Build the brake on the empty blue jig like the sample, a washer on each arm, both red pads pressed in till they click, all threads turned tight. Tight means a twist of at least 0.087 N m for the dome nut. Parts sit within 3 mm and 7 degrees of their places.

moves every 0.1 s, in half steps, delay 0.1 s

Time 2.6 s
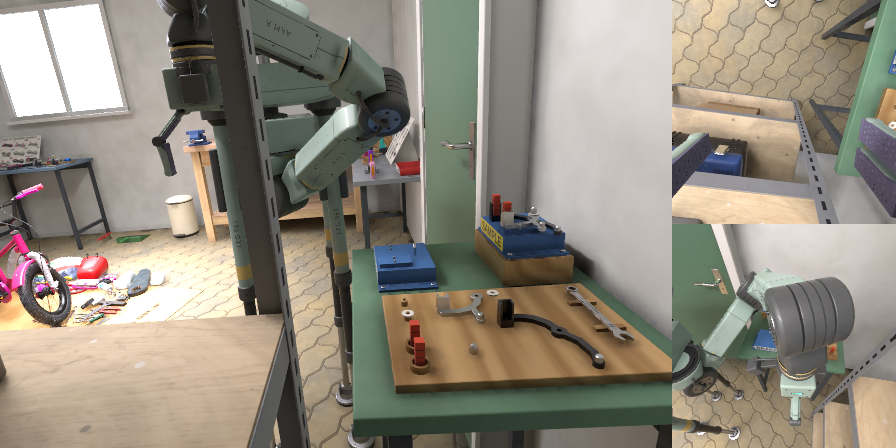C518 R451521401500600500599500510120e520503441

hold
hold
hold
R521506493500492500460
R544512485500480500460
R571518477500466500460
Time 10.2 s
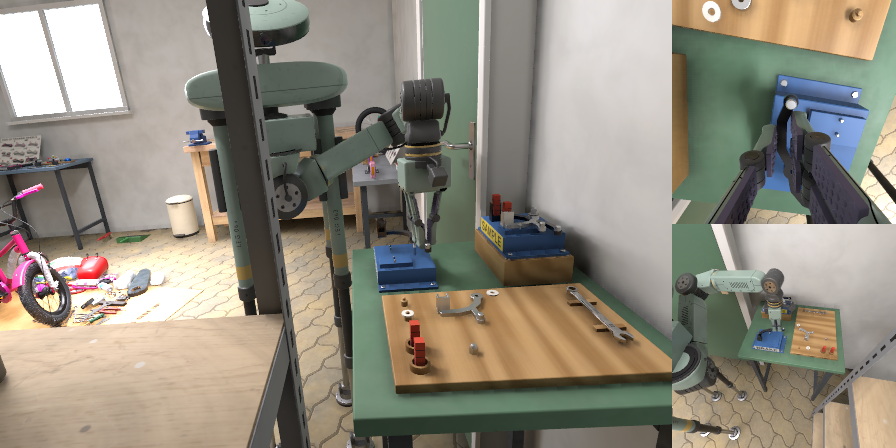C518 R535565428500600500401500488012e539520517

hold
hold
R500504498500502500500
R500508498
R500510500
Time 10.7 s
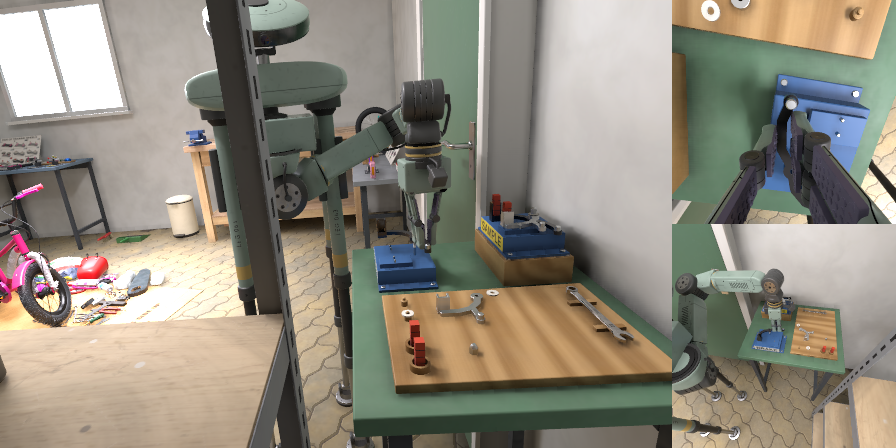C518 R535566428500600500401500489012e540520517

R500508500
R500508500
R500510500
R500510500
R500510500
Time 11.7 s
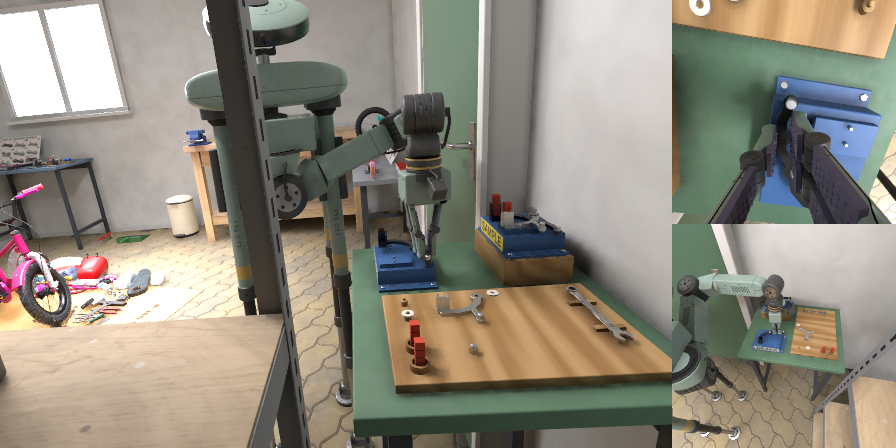C518 R535571428500600500401500489012e540523518

R500510500
R500510500
R500508500
R500504500
R500502500
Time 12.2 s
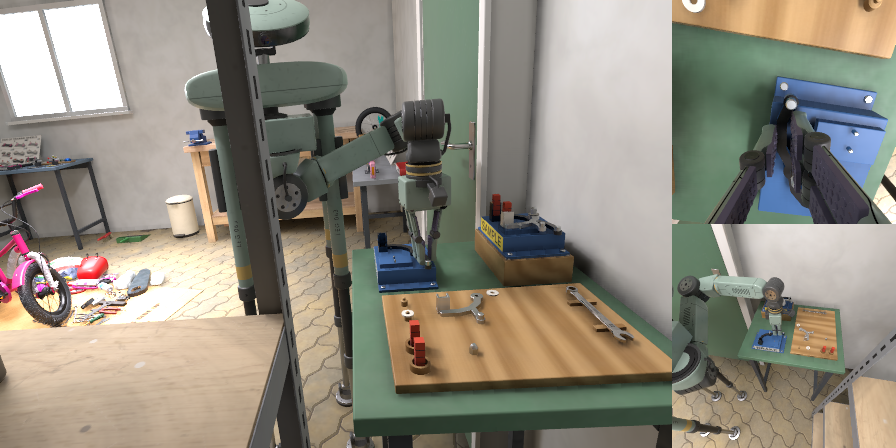C518 R535573428500600500401500489012e541524518

hold
hold
R500500500500500500510
R500500500500500500507
hold
hold
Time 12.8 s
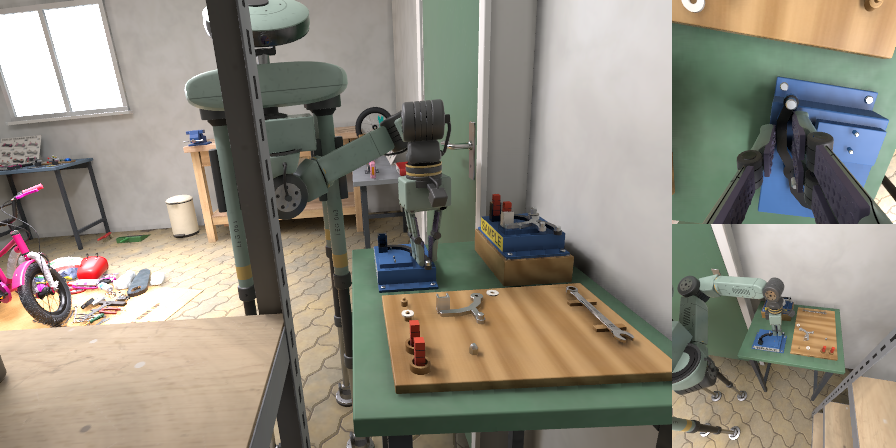C518 R535574428500600500401500489019e541524518

R500496500
R499480496
R495464487
R483462459500502500500
R473468430500504500500
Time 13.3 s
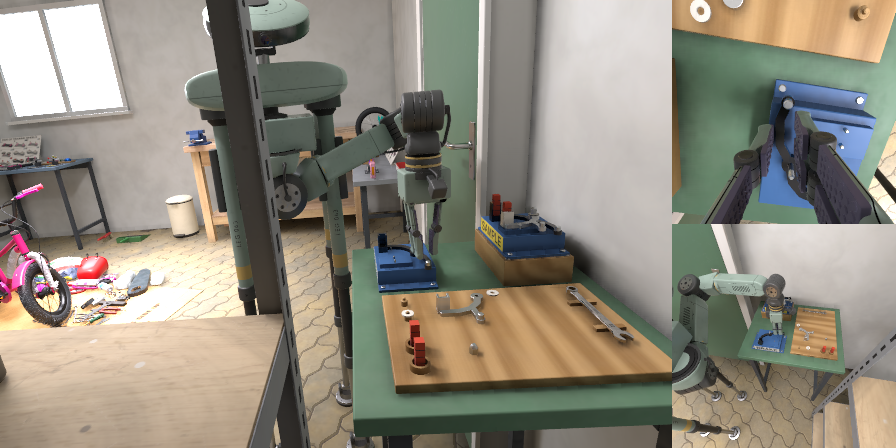C518 R534568424500600500401500489019e541520514

R467480411500506500500
R463490404500506500500
R463496404500506500500
R463500404500506500500
R466508409498504500500
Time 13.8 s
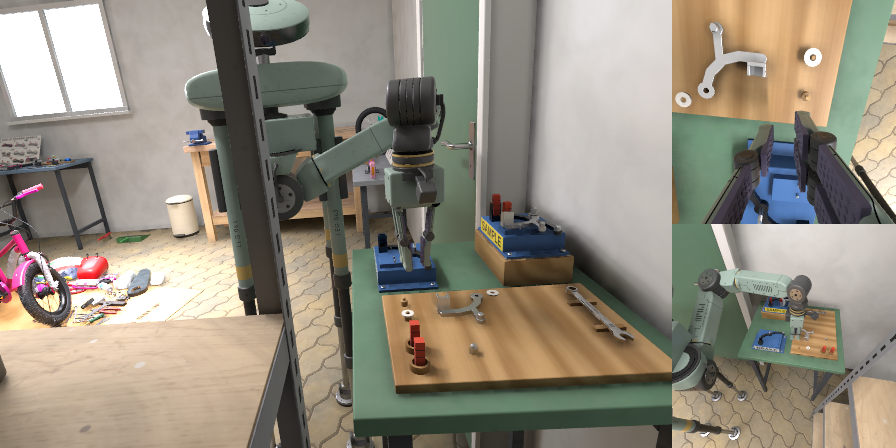C518 R525565400500600501400500495019e543516487

R468516417498504500500
R478526445
R491534475498502498500
R498526492
hold
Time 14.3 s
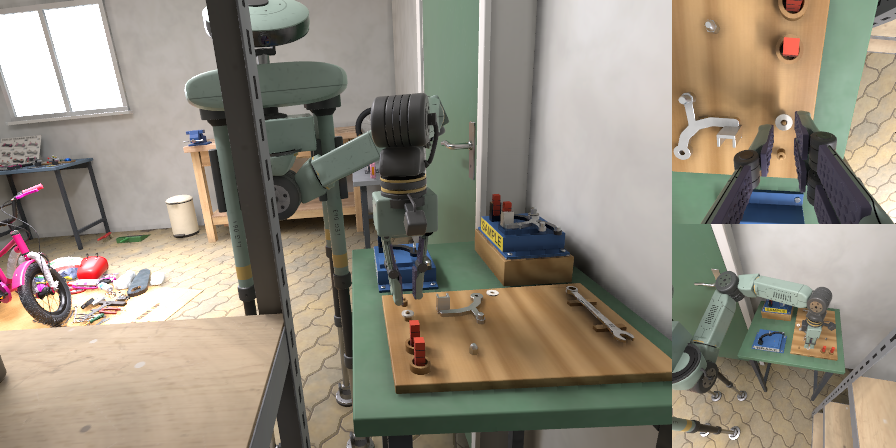C518 R520571387500600500400500497019e542517474

hold
hold
hold
R500508502500500500508
R500518502
R502522500
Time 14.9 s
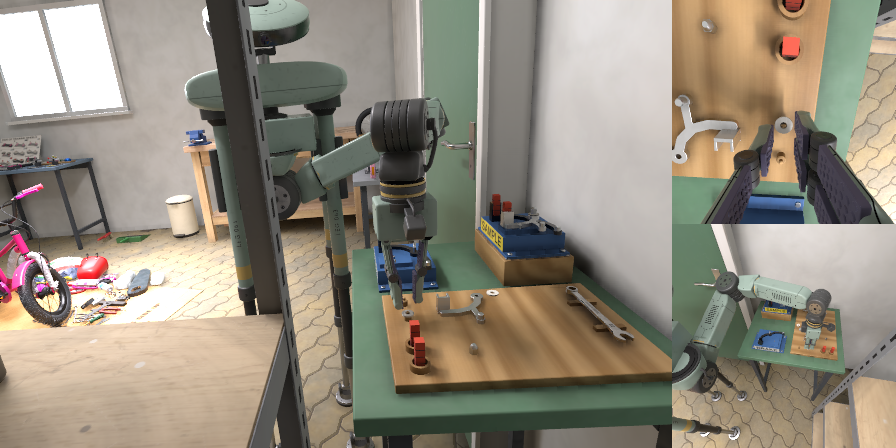C518 R520573387500600500400500497023e543518474

R500522500
R500520500
R500518500
hold
hold
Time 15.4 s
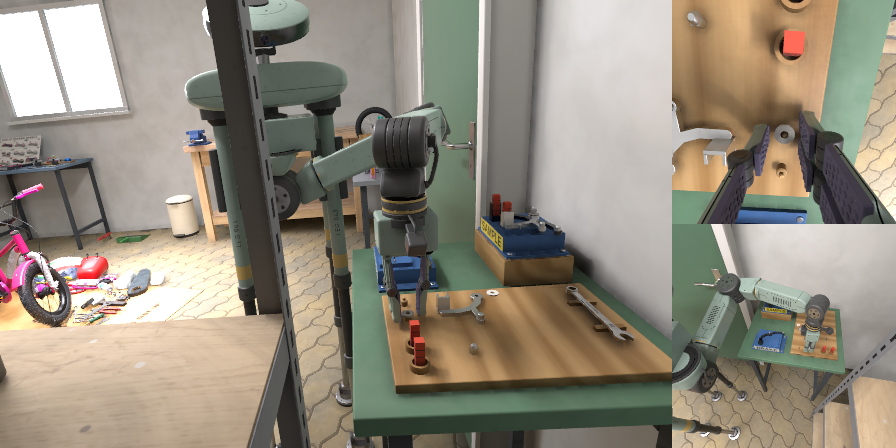C518 R520577387500600500400500497027e544520474

R500500500
hold
R500500500500500500487
R500500500
hold
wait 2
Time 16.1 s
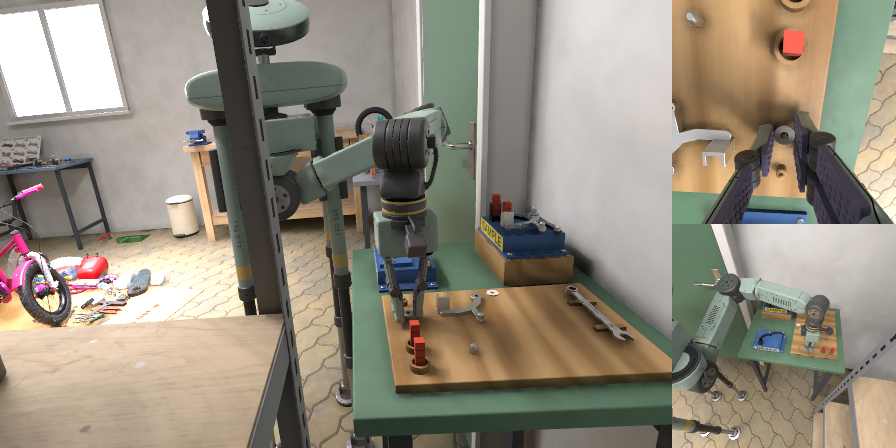C518 R520577387500600500400500497018e544520474

hold
R500498500500500500496
R500488500
R501476504
R504466520500506500500
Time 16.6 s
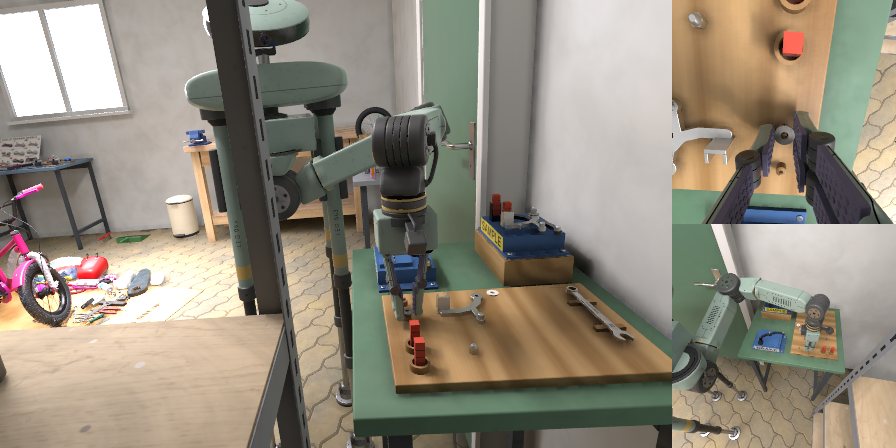C518 R520575387500600500400500497017e543519475

R511460541500512500500
R517464568500520500500
R523472589502526502500
R525478599502532502500
R524480601502534500500
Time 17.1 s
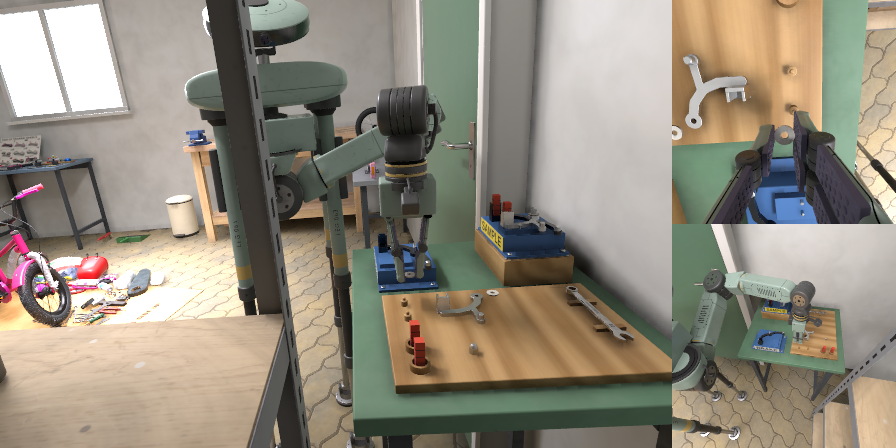C518 R525566406500600499401500517017e544519493

R524482603502534500500
R524484605502534502500
R526488601502532502500
R524496591502530500500e471504592
R517512568502522500500e471496574
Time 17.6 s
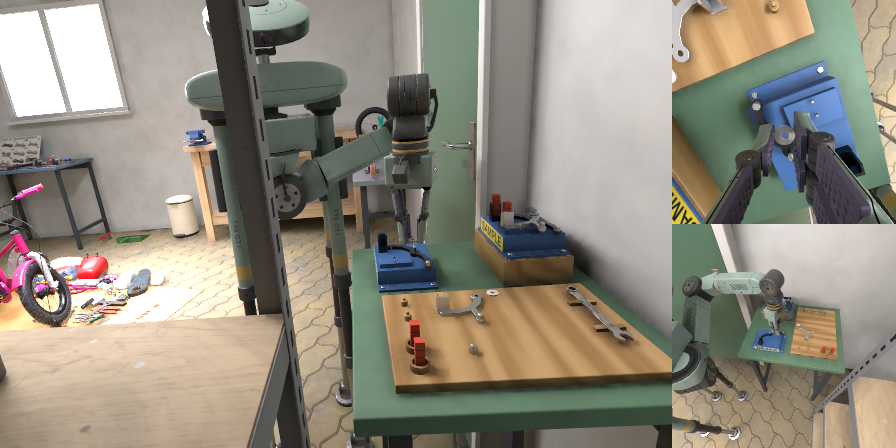C518 R531563432500600499411500545017e540524520

R508522539502514500500
R503518516
hold
R500500500
hold
R500502500
